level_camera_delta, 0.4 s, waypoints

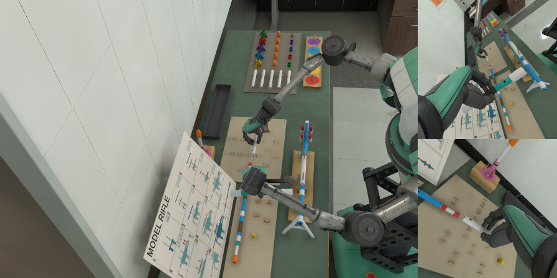R 43 1352 1194, 15 99 -2, -97 15 21, 10, tips 15 33 124, 24 59 125, 6 58 126, -9 40 61, -20 38 56. L 39 1111 765, 0 100 -1, -8 -1 -100, 11, tips 15 -31 124, 23 -58 125, 6 -57 126, -9 -40 61, -20 -38 57. Base. Camera 2188, -9 74 67, 99 12 0

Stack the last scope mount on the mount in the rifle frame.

R561405401504500520490t501514495i499495498m500493497r500500500l501500500 L500500500500500500489t501489497i499504499m500506497r500500499l500499500 B500500500
